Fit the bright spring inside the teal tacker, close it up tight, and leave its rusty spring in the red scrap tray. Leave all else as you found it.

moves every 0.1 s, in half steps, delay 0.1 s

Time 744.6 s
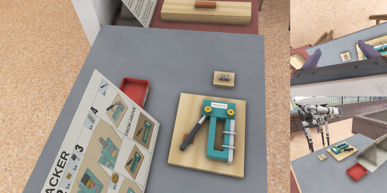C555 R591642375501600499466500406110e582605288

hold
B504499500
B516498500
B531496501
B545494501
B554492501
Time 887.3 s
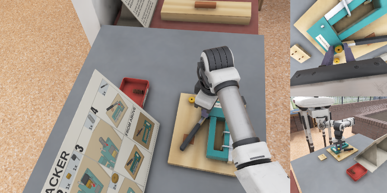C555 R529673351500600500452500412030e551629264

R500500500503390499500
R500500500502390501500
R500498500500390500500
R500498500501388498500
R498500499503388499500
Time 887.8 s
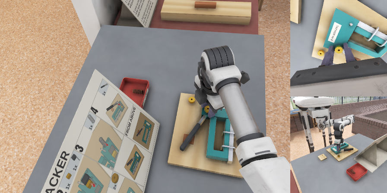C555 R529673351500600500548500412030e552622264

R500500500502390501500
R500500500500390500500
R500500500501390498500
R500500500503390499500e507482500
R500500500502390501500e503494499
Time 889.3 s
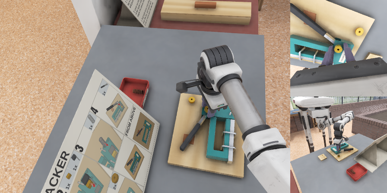C555 R529673351500600500463500593030e555613264

R500500500501390498500
R500500500500406500500
R500500500500446500500
hold
hold
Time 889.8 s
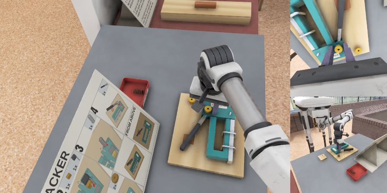C555 R529673351500600500406500535030e556610265

R500500500500500500471
hold
hold
hold
hold
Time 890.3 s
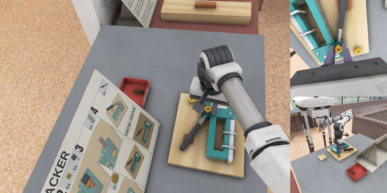C555 R529673351500600500406500534021e556610265

hold
R500500500500518500500
R500500500500558500500e492526494
R500500500500594500500
R500500500500608500500
R500500500499610502500
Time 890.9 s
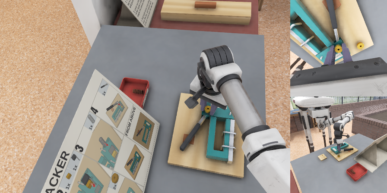C555 R529673351500600500425500566021e555614264

R499500502499610502500
R499500502500610500500e490534501
R499500502500612500500
R499500502499612502500
R499500502499610502500
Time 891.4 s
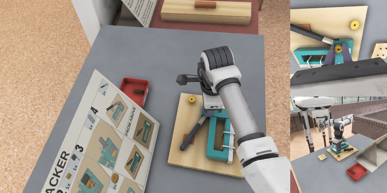C555 R529673351500600500515500599021e553622263

R499500502497610501500e489532505
R499500502498610499500
R499500502500610500500e497508505
R501500503500612500500e503488499
R501500503500612500500
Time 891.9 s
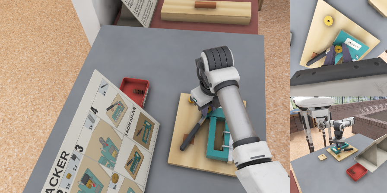C555 R529673351500600500592500540021e551629264

R501500503500610500500
R501500503500610500500e501494498
R501500503499612502500
R501500503499612502500
R501500503500610500500e497508505
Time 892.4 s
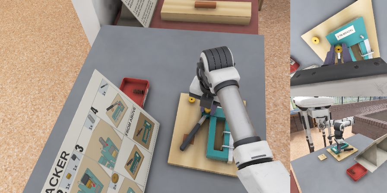C555 R529673351500600500583500444021e551628264

R502500504500610500500e504486498
R503500502498612499500
R502500501498612499500
R502500501498610499500e499500502
R502500501498610499500e503484499
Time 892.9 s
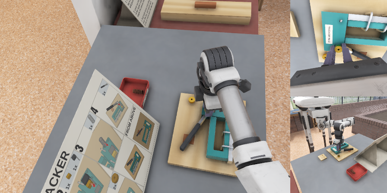C555 R529673351500600500487500401021e551629264

R502500501497612501500
R502500501497594501500
R502500501500552500500
R502500501500518500500
hold
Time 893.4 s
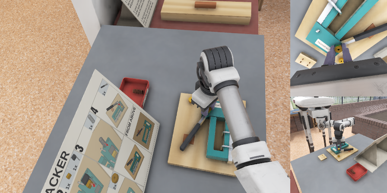C555 R529673351500600500424500435021e551630264

hold
R502500501500498500510
R502500501500498500509
R502500501500500500500
hold
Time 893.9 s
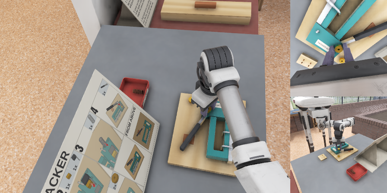C555 R529673351500600500423500436031e550630264

R501500498500482500500
R499500497500442500500
R498500499500406500500
R499500502500392500500
R500500500502390501500
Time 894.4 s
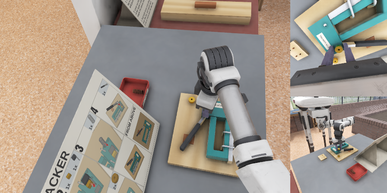C555 R529673351500600500470499405030e551626264

R500500500503390499500
R500500500503390499500
R500500500500388500500
R500500500500388500500e512460501
R500498500503390499500
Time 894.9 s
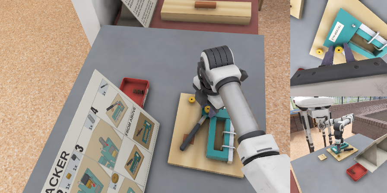C555 R529673351500600500557500418030e553620264

R498500499503390499500
R500500500500390500500
R500500500500390500500e501494503
R502500501502390501500
R500500500503390499500e497514498
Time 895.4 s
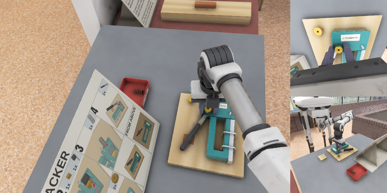C555 R529673351500600500600500504030e555612265

R500498500502390501500e498508499
R500500500502390501500e500500500
R500500500500388500500e498502499
R500500500501388498500
R500502500501390498500e500500500
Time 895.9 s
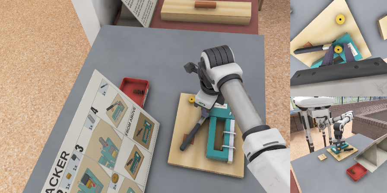C555 R529673351500600500550500587030e555613264

R500500500502390501500e500502500
R500500500502390501500e500500500
R500500500500390500500e498504499
R500500500501390498500
R500500500501390498500e500500500
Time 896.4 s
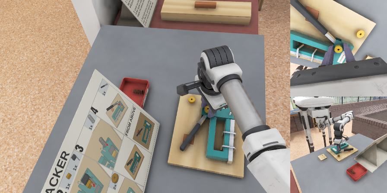C555 R529673351500600500454500589030e555613264

R500500500500388500500e498506499
R500500500502406501500
R500500500500448500500
R500498500500482500500
hold
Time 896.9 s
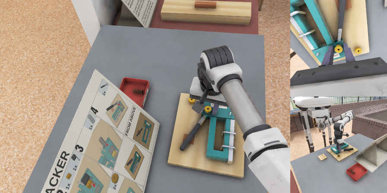C555 R529673351500600500406500534030e556612264

R500500500500502500471
hold
R500500500500500500500
hold
hold
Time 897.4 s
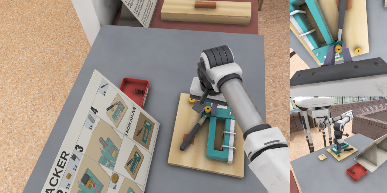C555 R529673351500600500406500534021e556612264

hold
R500500500500518500500
R500502500500558500500
R500502500500594500500e488536497
R500502500499608502500
R500502500499610502500
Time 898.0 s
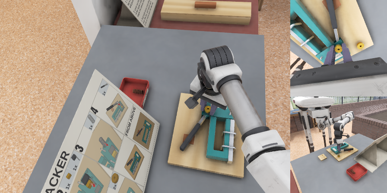C555 R529673351500600500432500573021e554617264

R500502500497610501500
R499502502497610501500
R499502502498610499500e489536502
R499502502500612500500
R499502502500612500500
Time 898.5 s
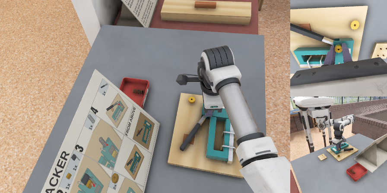C555 R529673351500600500515500599021e552624264

R499502502500610500500
R499502502500610500500
R499502502499610502500e501492503
R501502503499612502500
R501502503499612502500
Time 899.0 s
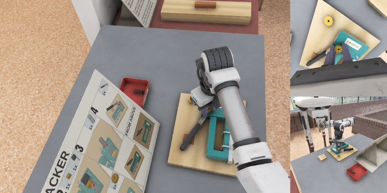C555 R529673351500600500592500540021e551628264

R501502503499612502500e499502502
R501502503500610500500e502488501
R501502503498610499500
R501502503497610501500
R501502503500612500500e501494503
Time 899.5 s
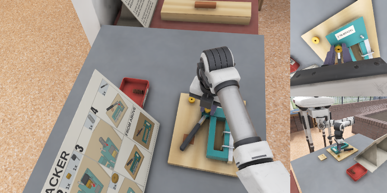C555 R529673351500600500583500444021e551628264

R502502504500612500500
R503502502500610500500
R502502501498610499500e497510501
R502502501498612499500e503486499
R502502501498612499500
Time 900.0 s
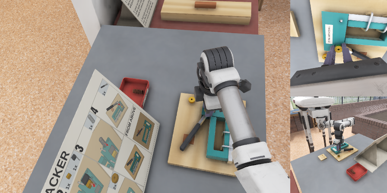C555 R529673351500600500497500400021e551629264

R502502501497610501500
R502502501497594501500
R502502501500554500500
hold
hold
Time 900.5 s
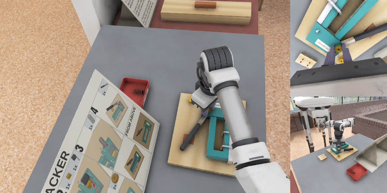C555 R529673351500600500424500435021e550631264

R502502501500500500510
R502502501500500500509
hold
hold
R500500500500496500500
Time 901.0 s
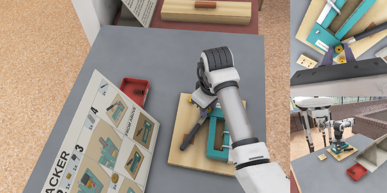C555 R529674351500600500423500436030e550631264

R498498499500462500500
R498498499500420500500
R501500498500396500500
R502500501500390500500
R500500500500390500500
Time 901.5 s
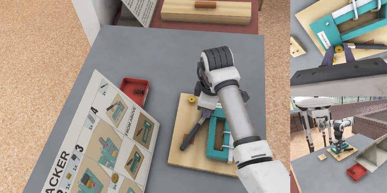C555 R529673351500600500471500404030e551628264

R500500500503390499500
R500500500503390499500
R500500500502390501500e511464498
R498500499500390500500
R500498500501390498500
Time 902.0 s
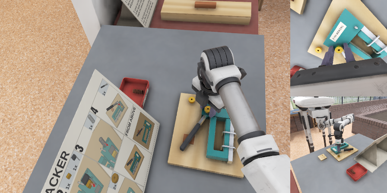C555 R529674351500600500565500424030e553620264

R500500500503388499500
R500500500502388501500
R500500500500390500500e502492501
R500500500500390500500
R499500502502390501500e500500500
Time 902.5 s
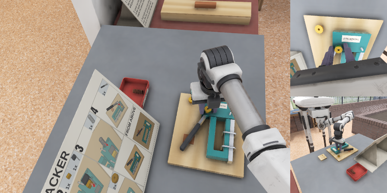C555 R529673351500600500599500514030e555613264

R500498500502390501500e499506497
R500500500503390499500
R500500500501390498500e498506499
R500500500500390500500e498504499
R500500500500390500500e499500502
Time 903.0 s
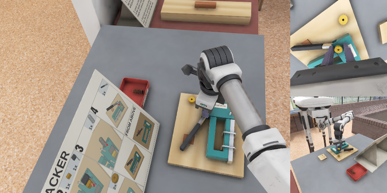C555 R529673351500600500532500595030e555613264

R500500500500388500500e498502499
R500500500502388501500
R500502500502390501500e501502498
R500500500500390500500e499502502
R500500500501390498500
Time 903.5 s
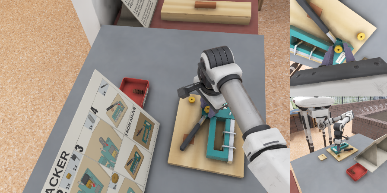C555 R529674351500600500445500583030e555612264

R500500500502392501500e506482502
R500500500502426501500
R500500500500468500500
Re497506501
R500500500500500500471
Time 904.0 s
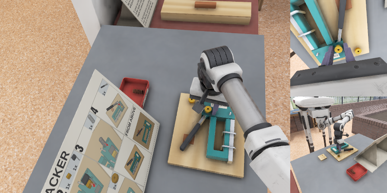C555 R529674351500600500406500534030e556610265

hold
hold
hold
hold
hold
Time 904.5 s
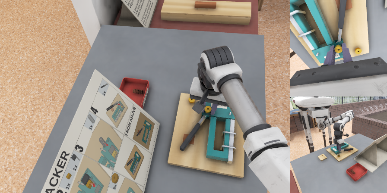C555 R529674351500600500406500534021e556611264

R500500500500504500500
R500500500500536500500
R500500500500578500500
R500500500500604500500
R500500500498610499500
R500500500497610501500
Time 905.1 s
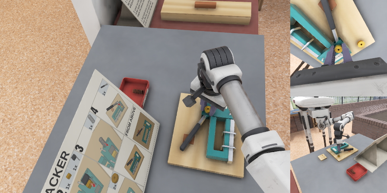C555 R529674351500600500432500573021e555615264

R499500502499610502500e488538499
R499500502500610500500
R499500502498610499500
R499500502498610499500
R499500502500612500500
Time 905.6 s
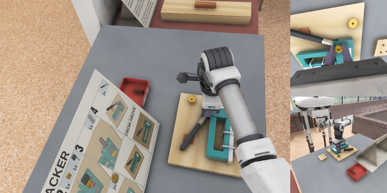C555 R529674351500600500525500597021e552624264

R499500502499612502500
R499500502499610502500
R501500503500610500500e500498500
R501500503500610500500
R501500503500612500500
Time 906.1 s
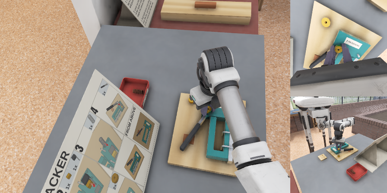C555 R529674351500600500595500531021e551628264

R501500503500612500500e499504502
R501500503499610502500e503486499
R501500503499610502500
R501500503500612500500
R501500503500612500500e502490501
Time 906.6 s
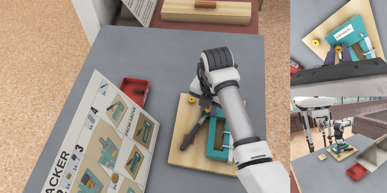C555 R529674351500600500577500436021e551629264

R501500503500610500500e504484498
R502500501498610499500
R502500501497612501500
R502500501499612502500e499496504
R502500501500610500500e503486499
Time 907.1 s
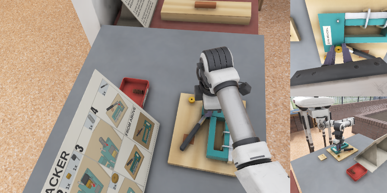C555 R529674351500600500487500401021e551630264

R502500501498608499500
R502500501497574501500
R502500501499532502500
hold
hold
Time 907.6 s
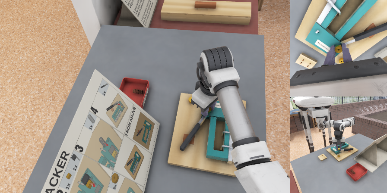C555 R529674351500600500424500435021e551629264

R502500501500500500510
R502500501500500500509
hold
hold
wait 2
R498500499500496500500
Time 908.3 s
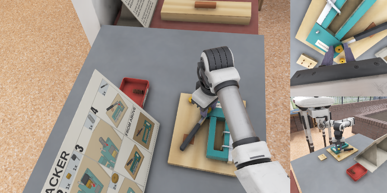C555 R529674351500600500423500436030e551630264

R500500500500464500500
R500500500500420500500
R500500500500396500500
R498500499500390500500
R500500500502390501500
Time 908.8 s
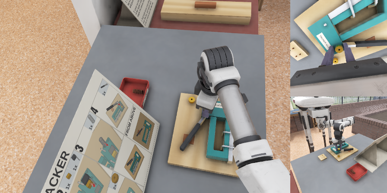C555 R529674351500600500461500408030e551626264

R500500500503390499500
R500500500503390499500
R498500499500388500500
R500500500500388500500
R500500500502390501500e513462502
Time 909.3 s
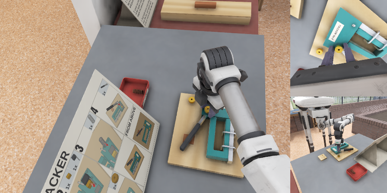C555 R529674351500600499565500424030e554617264

R500500500502390501500
R502500501503390499500e506488499
R500500500503390499500e501500498
R500500500503390499500
R500500500500390500500e499500502
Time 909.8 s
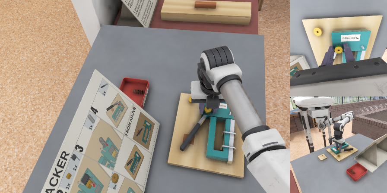C555 R529674351500600500600500504030e555613264

R500500500500388500500e497504501
R499500502500388500500e496510499
R500500500502390501500e498506499
R500500500502390501500
R500500500500390500500e498504499
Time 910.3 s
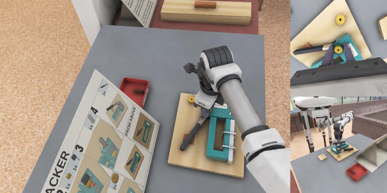C555 R529674351500600500550500587030e555614264

R500500500501390498500
R500500500503390499500e502500497
R500500500502388501500e500500500
R502500501500388500500e499498502
R500500500500390500500e497506501
